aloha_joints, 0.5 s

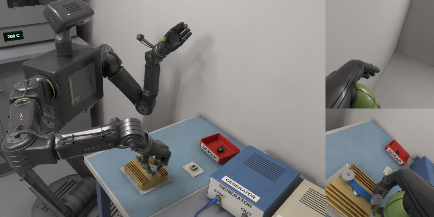R joints 91 49 -80 84 111 -71 -36, 532 -198 69, 0 -1 -100, 35 94 -1, 18, tips 14 30 124, 24 63 125, 6 63 125, -10 41 58, -21 40 53. L joints 35 15 2 138 32 -36 69, 418 143 393, 44 -83 33, -48 -53 -70, 96, tips 15 12 123, 21 -106 124, 4 -106 125, -13 -107 122, -28 -104 102. Torso joints 295. Base. Camera 860 -874 756, -35 78 -52, 90 44 5
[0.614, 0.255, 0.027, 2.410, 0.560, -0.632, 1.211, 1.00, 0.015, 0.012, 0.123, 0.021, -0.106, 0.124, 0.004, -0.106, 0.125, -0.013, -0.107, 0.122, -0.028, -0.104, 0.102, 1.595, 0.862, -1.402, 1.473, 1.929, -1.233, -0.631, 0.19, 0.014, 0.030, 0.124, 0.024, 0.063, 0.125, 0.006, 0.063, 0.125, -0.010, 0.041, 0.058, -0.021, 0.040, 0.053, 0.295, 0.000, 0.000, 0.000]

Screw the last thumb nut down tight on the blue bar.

[0.622, 0.253, 0.026, 2.408, 0.557, -0.639, 1.213, 1.00, 0.015, 0.012, 0.123, 0.021, -0.106, 0.124, 0.004, -0.106, 0.125, -0.013, -0.107, 0.122, -0.028, -0.104, 0.102, 1.727, 0.930, -1.565, 1.847, 1.296, -1.162, 0.704, 0.03, 0.017, 0.047, 0.119, 0.022, 0.055, 0.122, 0.006, 0.055, 0.122, -0.010, 0.042, 0.056, -0.021, 0.041, 0.052, 0.293, 0.000, 0.000, 0.000]
